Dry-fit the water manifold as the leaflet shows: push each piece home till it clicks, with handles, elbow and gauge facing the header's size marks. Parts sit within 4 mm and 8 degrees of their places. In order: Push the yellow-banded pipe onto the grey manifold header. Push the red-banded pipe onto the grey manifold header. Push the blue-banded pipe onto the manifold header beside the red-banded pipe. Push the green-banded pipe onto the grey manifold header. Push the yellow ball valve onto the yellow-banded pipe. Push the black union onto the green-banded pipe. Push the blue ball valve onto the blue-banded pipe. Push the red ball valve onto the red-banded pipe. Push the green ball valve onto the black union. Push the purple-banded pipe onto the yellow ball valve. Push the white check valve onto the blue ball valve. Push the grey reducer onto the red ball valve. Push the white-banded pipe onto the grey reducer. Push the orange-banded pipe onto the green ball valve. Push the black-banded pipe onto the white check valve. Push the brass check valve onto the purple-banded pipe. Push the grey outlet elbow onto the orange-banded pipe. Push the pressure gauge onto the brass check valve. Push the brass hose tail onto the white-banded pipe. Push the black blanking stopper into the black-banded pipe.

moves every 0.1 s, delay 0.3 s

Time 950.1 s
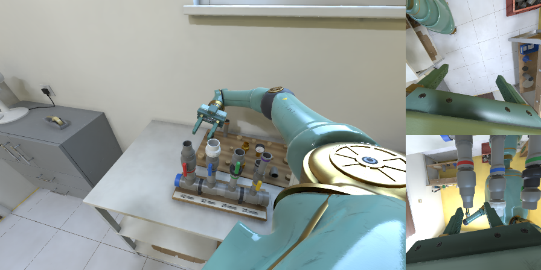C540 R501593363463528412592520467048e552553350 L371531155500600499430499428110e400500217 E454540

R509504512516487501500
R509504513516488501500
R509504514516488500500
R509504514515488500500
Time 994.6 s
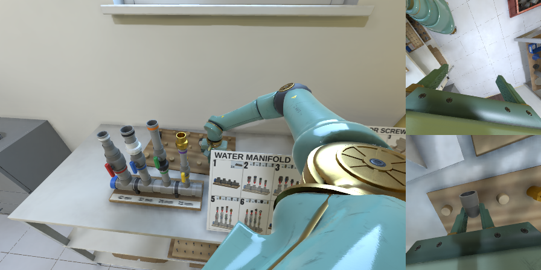C540 R515649379500600500402500519027e565550348 L371530155500600499430499428110e400500216 E454540

R490446492500499500500
R487446491
R485447490e503481499
R485447489
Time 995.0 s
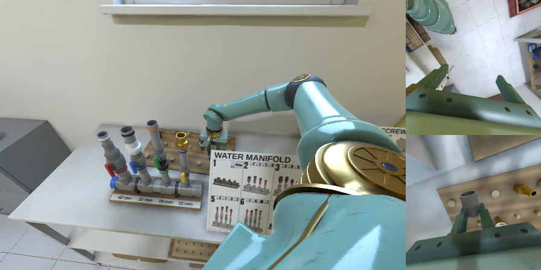C540 R513630378500600501402500519027e571543347 L371530155500600499430499428110e400500216 E454540

R484447489499499499500
R483448488
R479450485
R476453483500499500500
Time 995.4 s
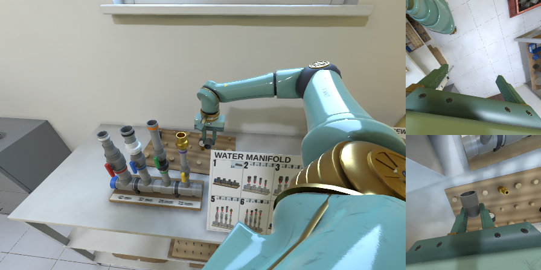C540 R507608374499600501402499518027e572535346 L371530155500600499430499428110e401500216 E454540

R474455481500498500500
R472455479
R471457479500499500500
R470457478500498500500
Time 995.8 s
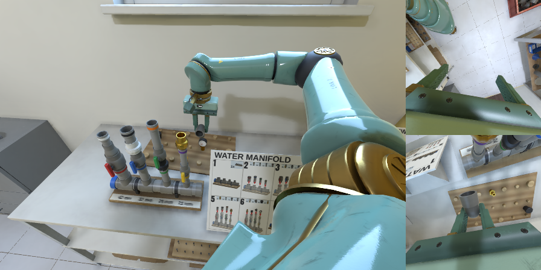C540 R498587367499600500401499516027e567528347 L371530155500600499430499428110e400500216 E454540

R470459478
R469460477
R468461477500499500500
R468462477500498500500
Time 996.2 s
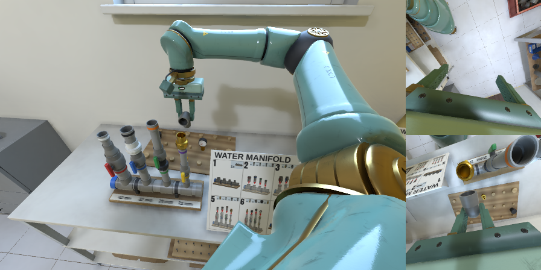C540 R486569358500600500401500513027e555518347 L371530155500600499430499428110e401500216 E454540

R469465477500498500500
R472472479
R483489487500499500500
R495505496
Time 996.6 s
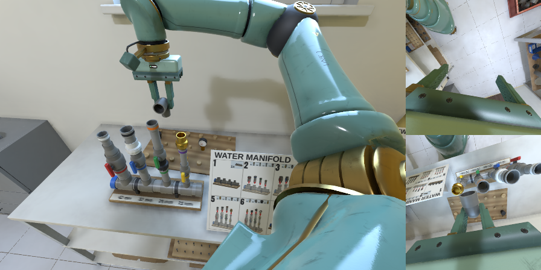C540 R472552348500600500401500512027e541508344 L371530155500600499430499428110e401500216 E454540

R501508500
hold
hold
hold
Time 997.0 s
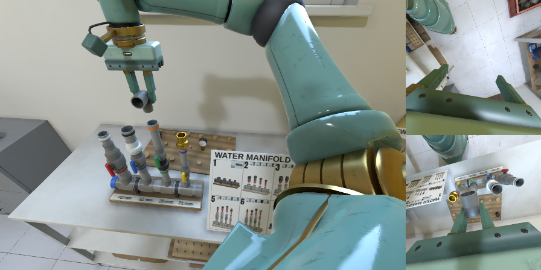C540 R466549344500600500401500510027e537507343 L371530155500600499430499428110e401500216 E454540

R501510498499500500500
R502520498499500501500
R501521499
R501516499
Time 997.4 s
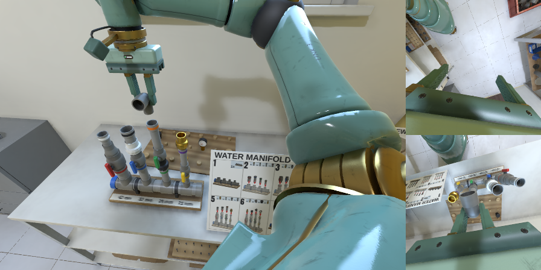C540 R466550343500600500401500510027e537508344 L371530155500600499430499428110e401500217 E454540

R501514499
R500514499
R500515499
R500514499e501504502
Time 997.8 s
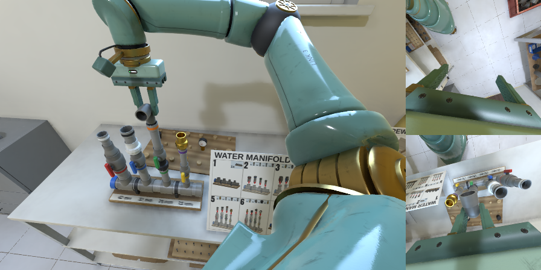C540 R466558343499600500401500510027e538512346 L371530155500600499430499428110e401500216 E454540

R501508499
hold
R500507500
hold
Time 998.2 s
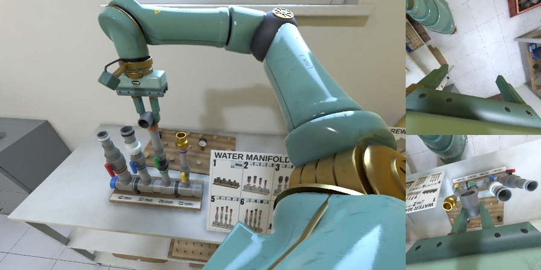C540 R466563343500600500401500511027e538514347 L371531155500600499430499428110e400500217 E454540

hold
R500503499
R500499499
R500498499
hold
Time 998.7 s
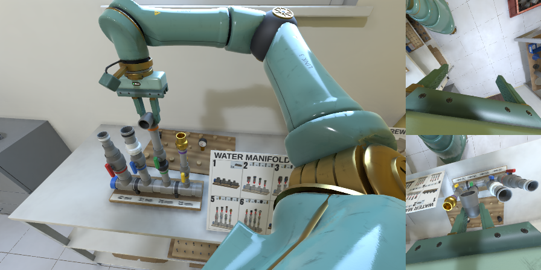C540 R466563343500600500401500511027e538514347 L371531155500600499430499428110e400500217 E454540

hold
R500498499500500500519
hold
R500498499
hold
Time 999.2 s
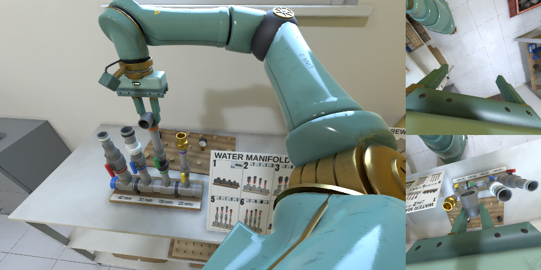C540 R466563343500600500401500511027e538514346 L371531155500600499430499428110e400500216 E454540

R500493500
R500480500
R504472506500500500516
R510472517502501500500
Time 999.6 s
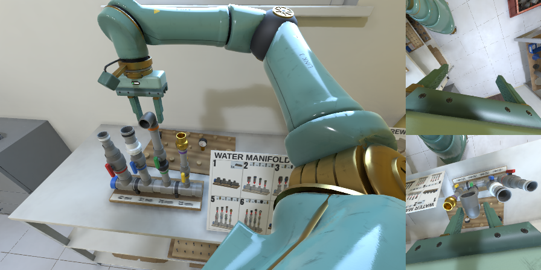C540 R466562343500600500401500511046e538513346 L371531155500600499430499428110e400500217 E454540

R516483529503501499500
R521499539504501499500
R523516541505501499500
R522528538505501499500
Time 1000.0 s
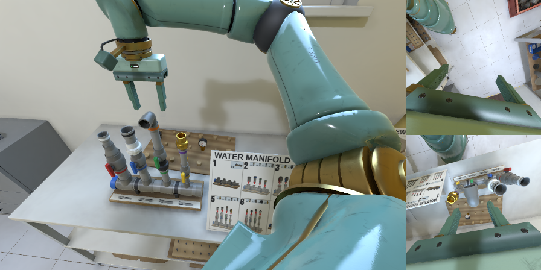C540 R469552348500600501401499511062e541508344 L371531155500600499430500428110e400500217 E454540

R520535535505501499500
R519537534504502500500
R518538533504501500500
R518540532504501499500
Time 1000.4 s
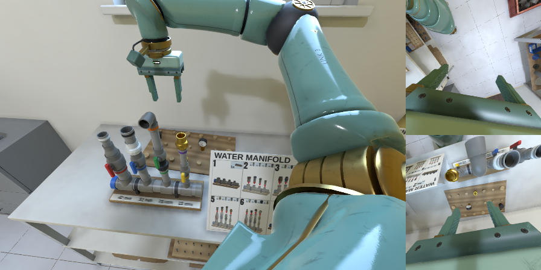C540 R478560364501600507401500513062e548514346 L371531155500600499430499428110e400500217 E454540

R516541529504501499500
R515544526504501500500
R514545524504501500500
R514546524503501500500
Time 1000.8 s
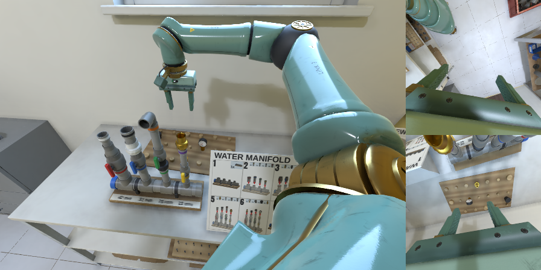C540 R485576378502599513401500515062e553522349 L371531155500600499430499428110e400500216 E454540

R514545524503501500500
R513545524503501500500
R513545524503500500500
R513545524504500500500
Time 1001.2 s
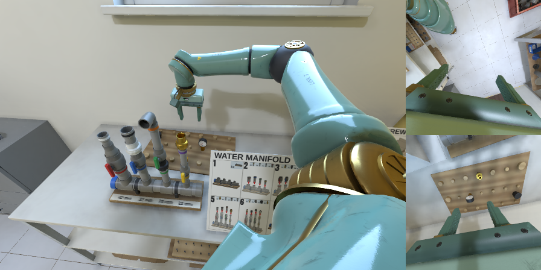C540 R491596389503599517401501516062e554532350 L371531155500600499430499428110e400500217 E454540

R513546524504501500500
R513545524503501501500
R512541522503500501500
R509533517503500500500
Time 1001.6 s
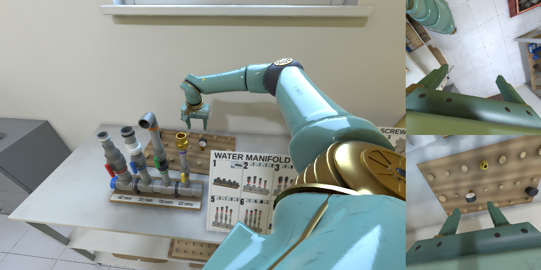C540 R497615400504598521401501517062e552541351 L371531155500600499430499428110e400500217 E454540

R505522511
R502510505
hold
hold
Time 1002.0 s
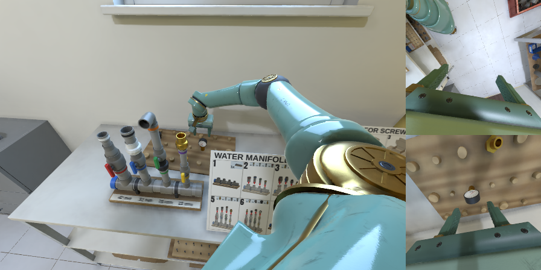C540 R502632409505597524402500518062e548549351 L371531155500600499430499428110e400500216 E454540

hold
R500508500
R500517501501500500500
R501524501
